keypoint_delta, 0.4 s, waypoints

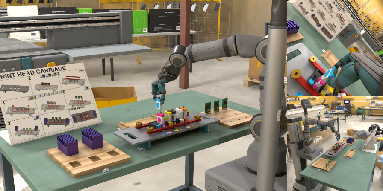R 56 402 1403, 1 100 0, -58 0 82, 14, tips 12 20 104, 13 56 105, 5 37 53. Base. Camera 1390, 0 26 97, 100 1 0

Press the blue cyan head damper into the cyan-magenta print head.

R490549497491500511507500488t502526491i504474489m500500500 B500500500
